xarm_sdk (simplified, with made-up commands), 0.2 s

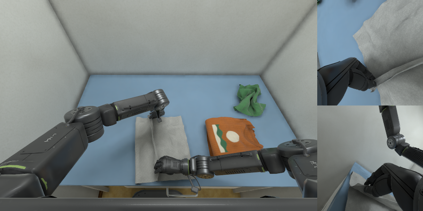R 247 7 835, 0 64 -77, 14 76 63, 0, tips 12 32 105, 18 41 105, 2 40 107, -11 38 102, -23 39 92. L 518 35 835, 0 63 -77, -41 71 58, 0, tips 12 -32 105, 16 -44 106, 4 -43 106, -10 -39 102, -23 -40 92. Base. Head 0 54. Camera 126 -1 1499, 58 0 -82, 0 -100 0
right.set_servo_cartesian([247.3, 7.0, 834.8, 140.6, -5.2, 174.0])
right.set_gripper_position(0)
right.move_thumb(12.4, 31.9, 104.9)
right.move_index(18.2, 41.4, 105.1)
right.move_middle(2.5, 39.8, 106.5)
right.move_ring(-10.8, 38.2, 102.2)
right.move_little(-23.3, 39.4, 91.8)
left.set_servo_cartesian([518.4, 34.9, 834.9, 143.1, 15.0, -160.9])
left.set_gripper_position(0)
left.move_thumb(12.0, -31.5, 105.4)
left.move_index(16.2, -43.7, 105.9)
left.move_middle(3.6, -43.4, 105.8)
left.move_ring(-10.1, -38.7, 101.8)
left.move_little(-22.7, -40.4, 92.1)
base.move(0.0, 0.0, 0.0)
head.move(0.0, 54.5)

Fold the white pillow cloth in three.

right.set_servo_cartesian([247.5, 4.3, 830.4, 140.1, -5.2, 174.3])
right.move_thumb(13.9, 47.9, 98.5)
right.move_index(16.8, 33.8, 102.0)
right.move_middle(3.7, 34.0, 103.5)
right.move_ring(-10.8, 38.9, 102.2)
right.move_little(-23.0, 39.9, 91.8)
left.set_servo_cartesian([518.3, 31.9, 830.8, 142.5, 15.0, -161.2])
left.move_thumb(13.7, -48.7, 99.4)
left.move_index(16.3, -33.1, 101.8)
left.move_middle(3.3, -38.1, 103.5)
left.move_ring(-10.0, -38.5, 101.7)
left.move_little(-23.1, -41.2, 92.1)
